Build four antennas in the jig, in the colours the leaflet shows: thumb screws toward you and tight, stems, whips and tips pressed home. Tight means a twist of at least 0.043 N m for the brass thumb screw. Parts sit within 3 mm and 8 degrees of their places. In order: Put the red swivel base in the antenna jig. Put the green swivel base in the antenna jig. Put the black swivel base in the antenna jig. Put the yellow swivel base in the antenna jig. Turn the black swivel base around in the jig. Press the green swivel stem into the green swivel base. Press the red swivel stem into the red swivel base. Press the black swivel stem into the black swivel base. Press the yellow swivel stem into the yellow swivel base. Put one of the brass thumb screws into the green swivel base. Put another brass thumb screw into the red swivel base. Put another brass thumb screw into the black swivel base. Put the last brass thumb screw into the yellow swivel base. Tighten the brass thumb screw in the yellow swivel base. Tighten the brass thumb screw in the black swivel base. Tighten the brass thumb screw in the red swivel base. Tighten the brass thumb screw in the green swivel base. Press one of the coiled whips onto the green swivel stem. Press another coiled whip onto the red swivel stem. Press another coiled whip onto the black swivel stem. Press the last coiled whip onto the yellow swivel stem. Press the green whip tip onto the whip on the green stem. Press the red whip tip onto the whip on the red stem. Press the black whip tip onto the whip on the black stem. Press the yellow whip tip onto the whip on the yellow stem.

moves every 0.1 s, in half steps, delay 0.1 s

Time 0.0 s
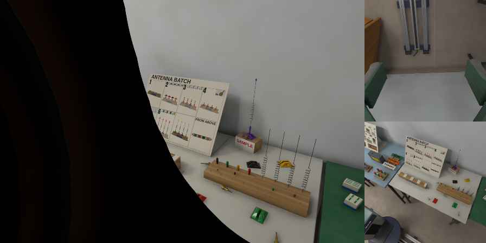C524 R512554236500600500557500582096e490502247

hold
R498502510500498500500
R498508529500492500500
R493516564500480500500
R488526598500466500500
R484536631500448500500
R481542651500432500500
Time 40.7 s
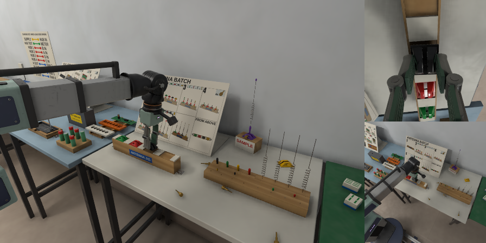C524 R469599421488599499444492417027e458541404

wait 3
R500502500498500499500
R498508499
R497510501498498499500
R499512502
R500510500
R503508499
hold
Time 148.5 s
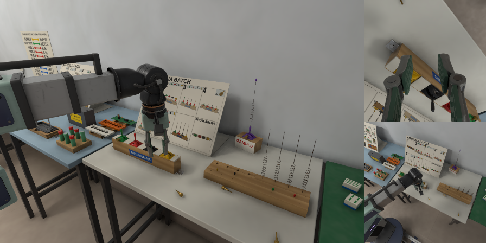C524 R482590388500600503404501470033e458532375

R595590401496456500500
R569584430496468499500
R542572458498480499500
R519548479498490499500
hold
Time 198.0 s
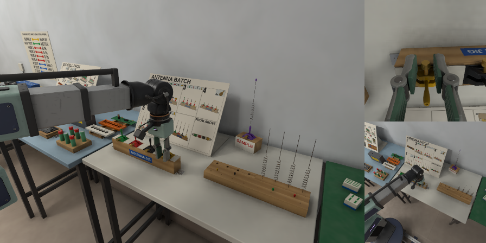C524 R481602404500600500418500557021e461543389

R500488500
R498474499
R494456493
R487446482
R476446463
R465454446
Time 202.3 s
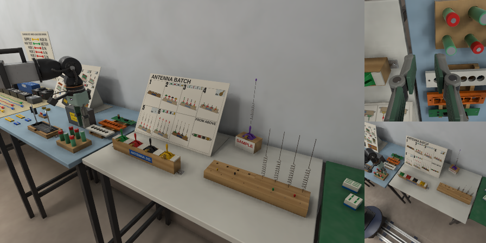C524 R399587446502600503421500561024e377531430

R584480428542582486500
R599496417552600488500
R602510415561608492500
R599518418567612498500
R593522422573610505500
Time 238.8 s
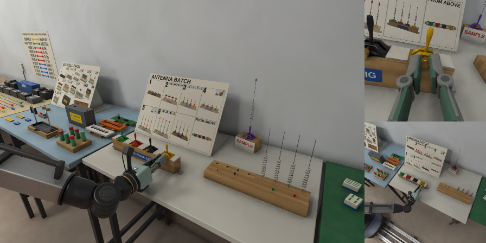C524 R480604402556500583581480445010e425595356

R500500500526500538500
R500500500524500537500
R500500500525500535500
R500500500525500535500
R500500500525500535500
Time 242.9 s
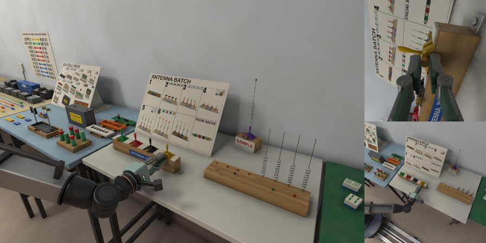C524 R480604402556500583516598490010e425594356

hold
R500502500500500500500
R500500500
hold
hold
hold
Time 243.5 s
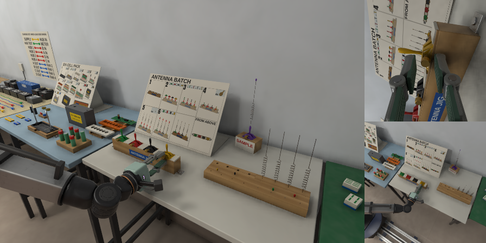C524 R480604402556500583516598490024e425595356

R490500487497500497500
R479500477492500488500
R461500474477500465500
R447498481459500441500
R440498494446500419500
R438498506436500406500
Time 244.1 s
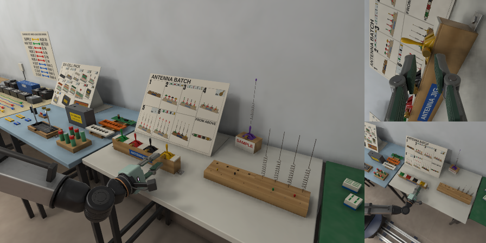C524 R474604399556500583534591477023e418594353

R440498517432500400500
R440498526431500398500
R448498535432500400500
R456498541438500407500
R474498544449500426500
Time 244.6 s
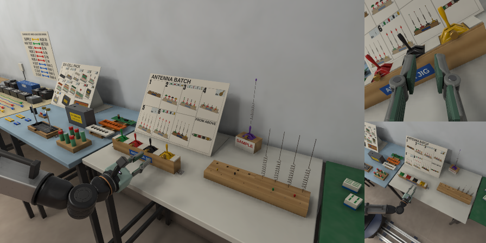C524 R463604402556500583575542449023e409593356

R490500541465500448500
R502500529479500470500
hold
R502500507
hold
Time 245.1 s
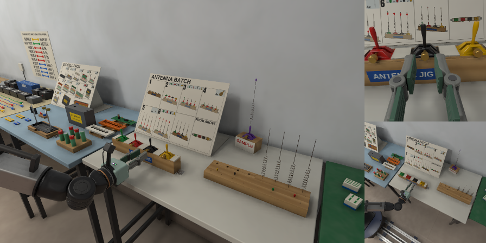C524 R461603409556500583583501444023e406593361

hold
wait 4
R504500506477500465500
R508502512452498430500
R511502515432498400500
R511504515423500388500
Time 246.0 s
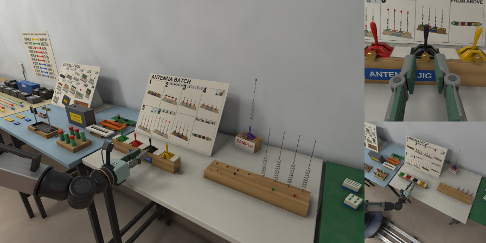C524 R461604410556500583581477446023e407593363

R510502513421500383500
R508502512421500383500
R506502511419500382500
R505502509419500382500
R504500506419500382500
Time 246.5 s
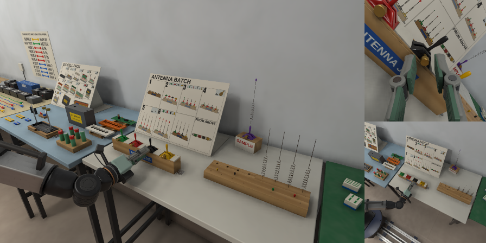C524 R463604412556500583533408478023e409594365

R503500503423500388484
R501500503445500416500
R499500502466500450500
hold
R500502500500500500500
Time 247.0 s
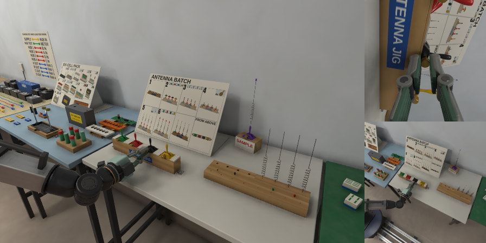C524 R463604413556500583475405517010e409594365

R502502501525500540496
R502502501554500581500
R500500500578500614500
R500500500588500631500
R500500500592500637500
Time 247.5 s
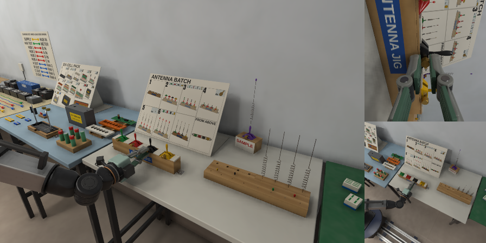C524 R463604413556500583514401491010e409594365

R500500500594500638500
R500500500595500640500
R500500500595500640500
R500500500595500640500
R500500500595500640500
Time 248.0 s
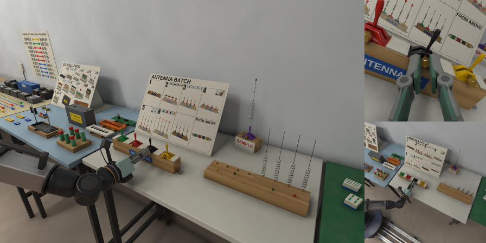C524 R463604413556500583576461449010e409594365

R500500500595500640500
R500500500595500640500
R500500500593500640500
R500500500593500640500
R500500500593500640500
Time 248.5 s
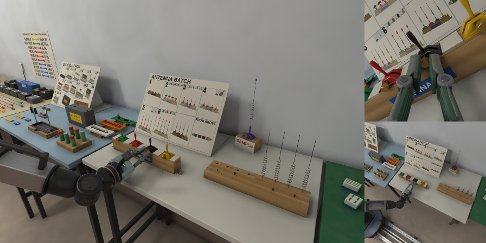C524 R463604413556500583563566458010e409594365

R500500500589500634510
R500500500566500599509
R500500500539502558500
hold
R499500502501500503500
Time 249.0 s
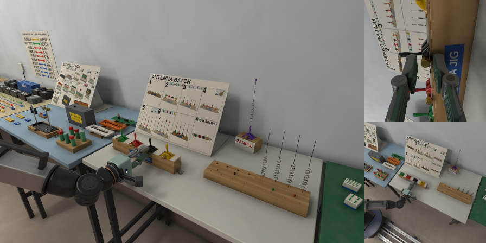C524 R464604413556500583492600505020e409594365

R499500502474500462500
R500500500446500419500
R500500500422500386500
R500500500412500369500
R500500500408500363500
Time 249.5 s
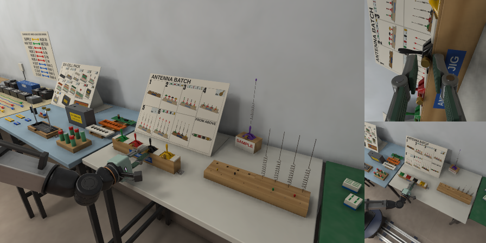C524 R463604413556500583522597486019e409594365

R500500500407500360500
R500500500405500360500
R500500500405500360500
R500500500404500361500
R500500500404500361500
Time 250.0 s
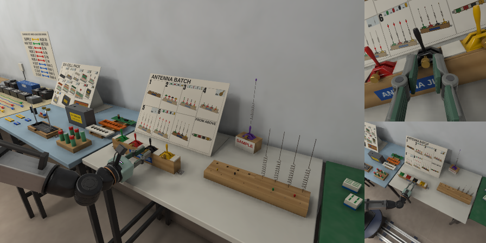C524 R463604413556500583583509444019e409594365

R500500500405500360500
R500500500405500360500
R500500500405500360500
R500500500407500360500
R500500500407500360500
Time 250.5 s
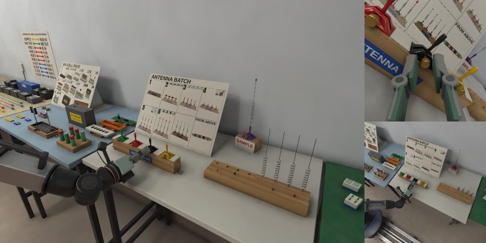C524 R463604413556500583542414471019e409594365

R500500500410500368488
R500500500433500403500
R500500500459500441500
hold
hold
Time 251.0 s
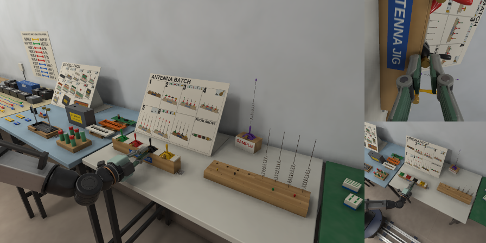C524 R463604413556500583476404517011e409594365

hold
R500500500503500508496
R500500500529500541500
R500500500556500582500
R500500500578500614500
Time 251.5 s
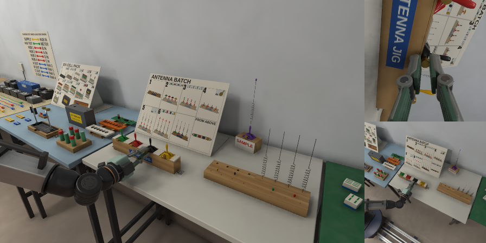C524 R463604413556500583478404515010e409594365

R500500500588500631500
R500500500592500637500
R500500500593500640500
R500500500595500640500
R500500500595500640500
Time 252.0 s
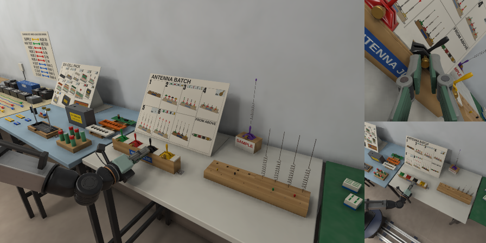C524 R464604413556500583555425463010e409594365

R500500500596500639500
R500500500596500639500
R500500500596500639500
R499500502595500640500
R499500502595500640500
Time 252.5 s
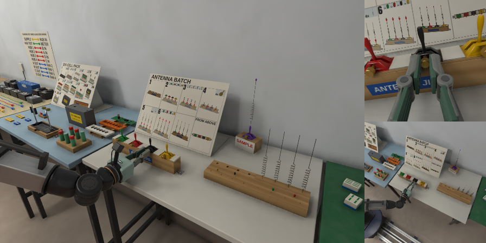C524 R464604413556500583577537448010e409594365

R500500500595500640500
R500500500595500640500
R500500500590500632500
R500500500566500599500
R500500500539500558500
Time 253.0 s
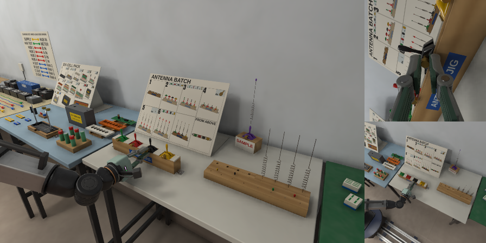C524 R464604413556500583507600495010e409594365

hold
hold
hold
hold
R500500500500500500510
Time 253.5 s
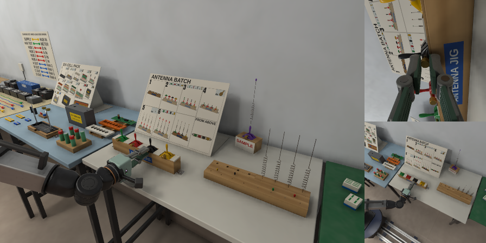C524 R464604413556500583490599507010e409594365

R500500500500500500509
hold
hold
R500500500496500494500
R500500500471500459500
R500500500444500418500
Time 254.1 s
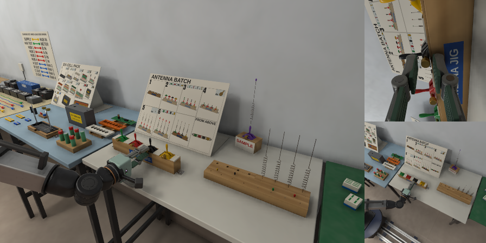C524 R464604413556500583490599507020e409594365

R500500500422500386500
R500500500412500369500
R500500500408500363500
R500500500406500362500
R500500500404500361500
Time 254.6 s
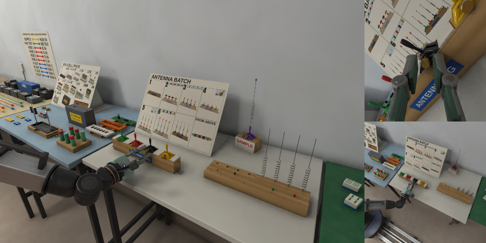C524 R464604413556500583560569460019e409594365

R500500500404500361500
R500500500405500360500
R500500500405500360500
R500500500405500360500
R500500500405500360500
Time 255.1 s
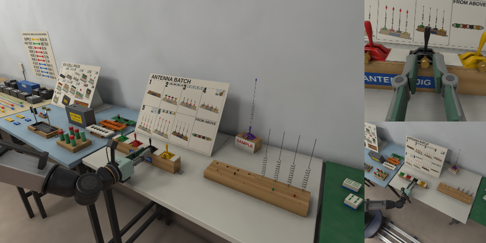C524 R464604413556500583577465447019e409594365

R500500500404500361500
R500500500404500361500
R500500500404500361500
R500500500410498368488
R500500500434498401500
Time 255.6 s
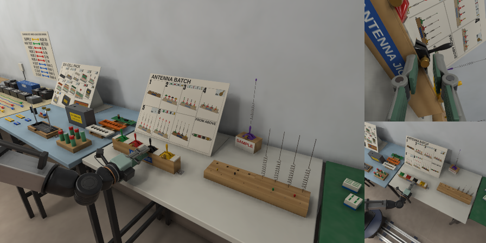C524 R464604413557500583508400495019e409594365

R500500500461500442500
R500500500482500474500
hold
hold
R500500500504500506496
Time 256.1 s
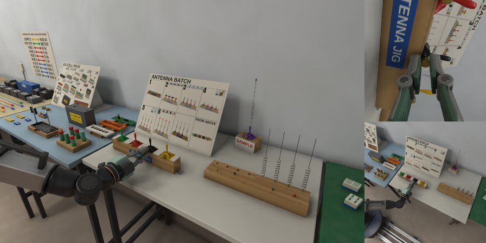C524 R464604413556500583474405518011e409594365

R500500500529500541500
R500500500556500582500
R500502500578500614500
R500502500588500631500
R500500500592500637500
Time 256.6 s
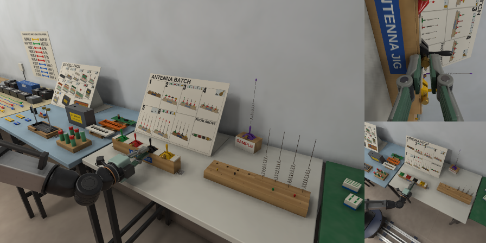C524 R464604413556500583514401491010e409594365

R500500500593500640500
R500500500593500640500
R500500500595500640500
R500500500595500640500
R500500500595500640500
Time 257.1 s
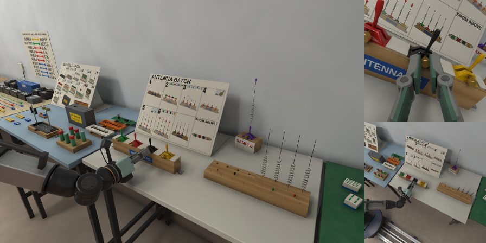C524 R464604413556500583579471446010e409594365

R500500500595500640500
R500500500595500640500
R500500500595500640500
R500500500593500640500
R500500500593500640500
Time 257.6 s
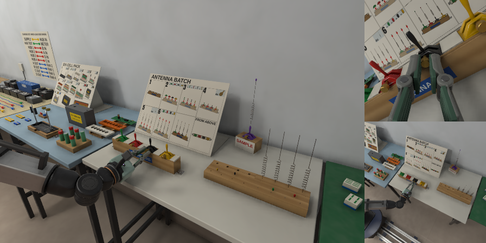C524 R464604413556500583556574462010e409594365

R500500500590500632510
R500500500566500599508
R500500500539500558500
hold
R500500500501500503500
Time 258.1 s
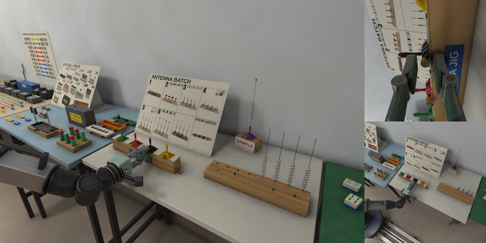C524 R464604413556500583494600504018e409594365

R500500500474500462500
R500500500446500419500
R500500500423500384500
R500500500412500369500
R500500500408500363500
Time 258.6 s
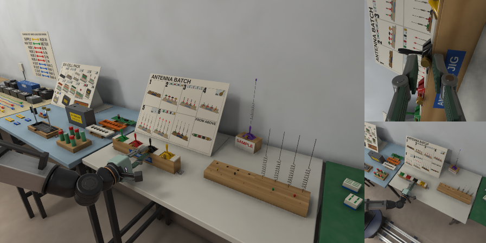C524 R464604413556500583530593480019e409594365

R500500500406500362500
R500500500405500360500
R500500500405500360500
R499500502405500360500
R499500502407500360500
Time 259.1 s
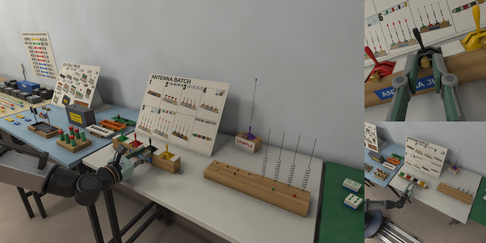C524 R464604413556500583583509444019e409594365

R500500500407500360500
R500500500407500360500
R500500500405500360500
R500500500405500360500
R500500500405500360500
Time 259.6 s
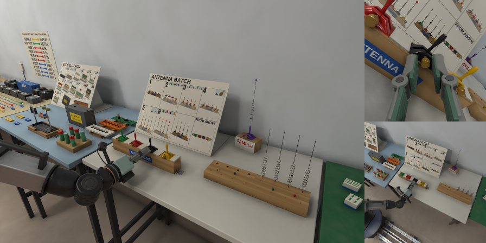C524 R463604413556500583543414471019e409594365

R500500500408500367489
R500500500433500403500
R500500500461500442500
hold
R500500500499500497500
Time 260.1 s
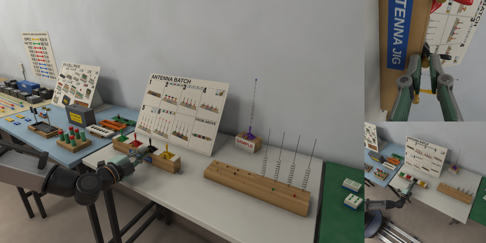C524 R463604413556500583476404516011e409594365

R500500500526500538496
R500500500554500581500
R500500500578500614500
R500500500588500631500
R500500500592500637500
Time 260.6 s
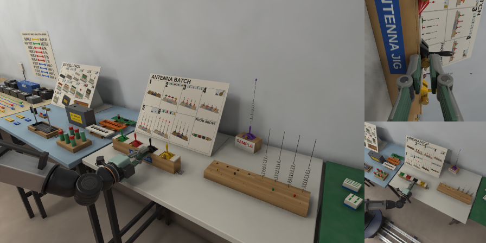C524 R463604413556500583514401491010e409594365

R500500500593500640500
R500500500595500640500
R500500500595500640500
R500500500596500639500
R500500500596500639500
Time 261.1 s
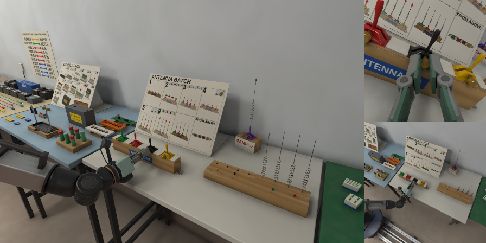C524 R464604413556500583579471446010e409594365

R500500500595500640500
R500500500595500640500
R500500500593500640500
R500500500593500640500
R500500500593500640500
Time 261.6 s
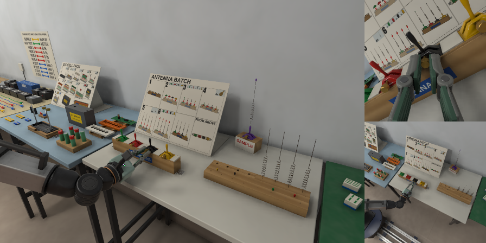C524 R464604413556500583562566458010e409594365

R500500500589500634500
R500500500566500599500
R500500500541500559500
hold
hold
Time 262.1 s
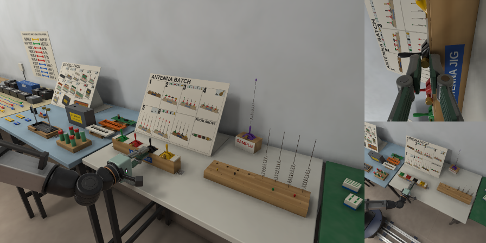C524 R464604413556500583494600504010e409594365

hold
hold
R500500500500500500510
R500500500500500500508
hold
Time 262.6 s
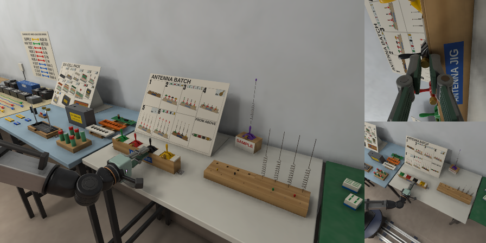C524 R464604413556500583490599507010e409594365

hold
R500500500494500493500
R500500500471500459500
R500500500444500418500
R500500500422500386500
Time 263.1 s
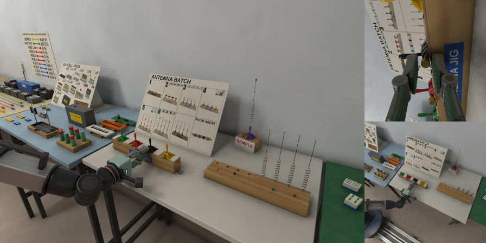C524 R464604413556500583494600504019e409594365

R500500500412500369500
R500500500408500363500
R500500500407500360500
R500500500405500360500
R500500500405500360500
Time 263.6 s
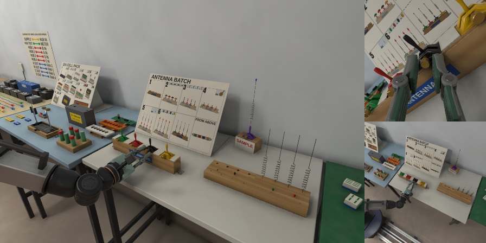C524 R464604413556500583566561456019e409594365

R500500500405500360500
R500500500407500360500
R500500500407500360500
R500502500407500360500
R500502500405500360500
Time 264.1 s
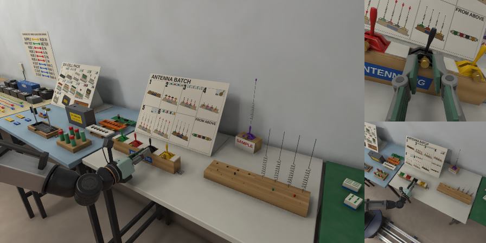C524 R464604413556500583569445453019e409594365

R500500500405500360500
R500500500405500360500
R500500500410500368489
R500500500433500403500
R500500500461500442500
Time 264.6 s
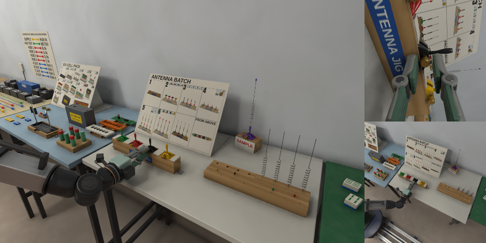C524 R464604413556500583491401506018e409594365

hold
R500500500499500497500
R500500500526500538500
R500500500554500581496
R499500502578500614500
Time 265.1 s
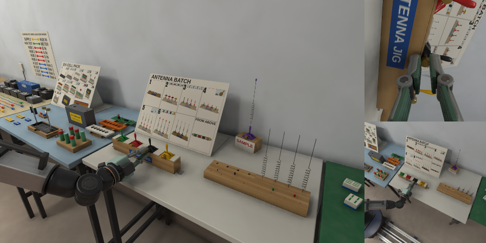C524 R464604413556500583478404515011e409594365

R499500502588500631500
R500500500592500637500
R500500500593500640500
R500500500595500640500
R500500500595502640500
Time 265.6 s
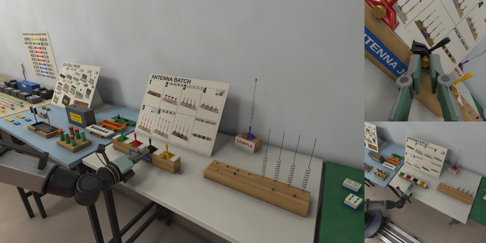C524 R463604413556500583555425463010e409594365

R500500500595502640500
R500500500593500640500
R500500500593500640500
R500500500595500640500
R500500500595502640500
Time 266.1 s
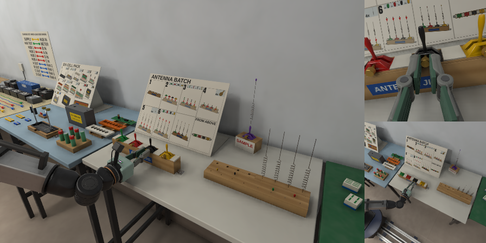C524 R463604413556500583577537448010e409594365

R500500500595502640500
R500500500593500640500
R500502500589500634510
R500502500566500599508
R500502500539500558500
